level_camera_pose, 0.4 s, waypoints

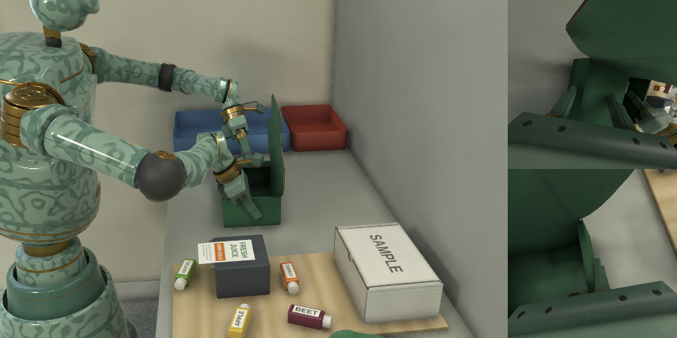R -2 674 1199, 50 87 4, 8 0 -100, 9. L -22 622 1410, 31 84 -45, 8 -49 -87, 58. Base. Camera 714, 0 42 91, 100 1 0
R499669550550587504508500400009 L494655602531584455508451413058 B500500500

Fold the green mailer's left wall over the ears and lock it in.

R499669550549587504509500400000 L495660601546588487509480402058
